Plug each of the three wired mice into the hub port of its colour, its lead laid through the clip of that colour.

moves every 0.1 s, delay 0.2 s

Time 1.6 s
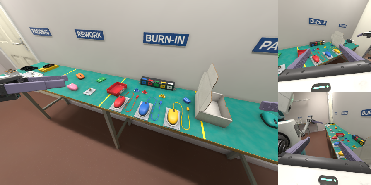C539 R578542276410519540544526586128e623584200 L434547326584518551554469422128e387589241

hold
B500500496
B501500487
B502500475
R501500500 L501500501 B503500462
B503500451
L501500500 B504500441
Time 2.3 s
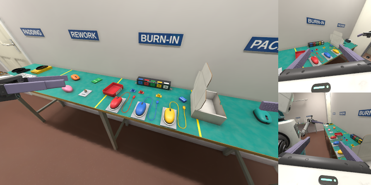C539 R578542276410519540544526586128e623584200 L434547326584518551554469422128e387589241

L501500500 B504500434
B505499428
R500500499 B505499425
B505500425
B505500426
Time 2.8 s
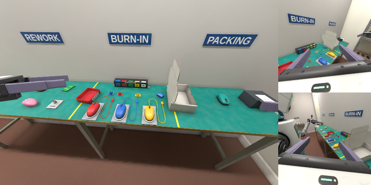C539 R578541276410519540544526586128e623584203 L434547327584518551554469421128e386589238

B504500430
B504500436
B504500444
B503499453
B502499464
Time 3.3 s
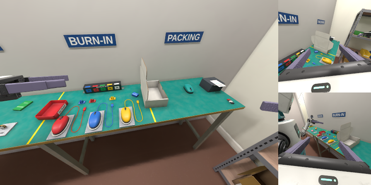C539 R578542275410519540544526586128e623584202 L434547327584518550554469421128e386589239

R500500500 B502500476
L499500499 B501501489
R499500502 L498500499
hold
R500500500 L500500500
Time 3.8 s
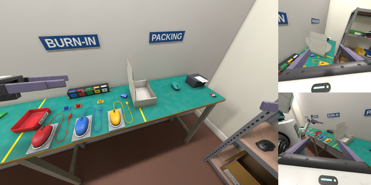C539 R578542276410519540544526586128e623584199 L434547326584518551554469422128e387589241

hold
hold
hold
L499501501498497501460
L498502501496494502460
L496505502495491504460
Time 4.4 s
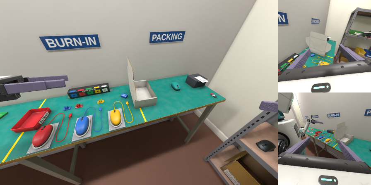C539 R578542276410519540544526586128e623584200 L434547326584519551554469422128e387589241

L494507503493489505500
L492509503492488506460
L491512503492486506460
L490515504491486506461
L489517504491486507500
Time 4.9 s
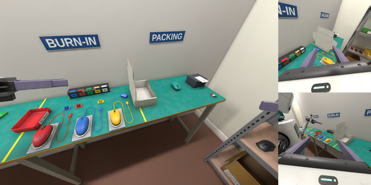C539 R578542276410519540544526586128e623584200 L431550328570532563571466438058e383586237

L487520504491486507500
L486523504491486507500
L485525504491486508500
L484527504492485508500
L483529504492485508500
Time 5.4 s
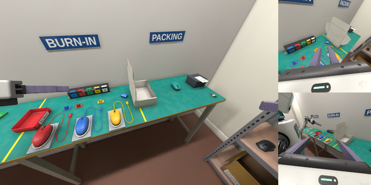C539 R578542276410519540544526586128e623584200 L424561330547552572588468466030e378580231

L481532504492486507500
L480535504492486508500
L479537504492486508500
L478539504492486508500e499498502
L477541504492486508500
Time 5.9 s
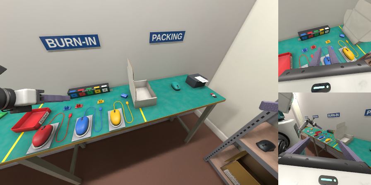C539 R578542276410519540544526586128e623584200 L414579333518567572598479495030e375575228

L478540503493486508500
L479538503495488507500
L482533503496490506500
L485527502496492505500
L489519501497494503500
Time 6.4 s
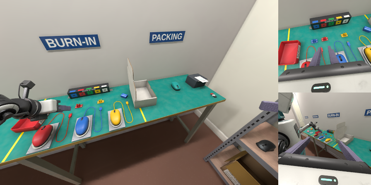C539 R578542276410519540544526586128e623584200 L402600335491576564598494521030e375576230

L493513501498496502500
L496508501
L498504500499499501500
hold
L500500500
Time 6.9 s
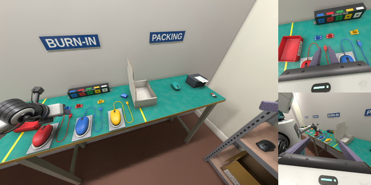C539 R578542276410519540544526586128e623584200 L398608335482578560596500529030e377579232

hold
hold
L500508505
L500517509501500500500
L500519509
L500517506
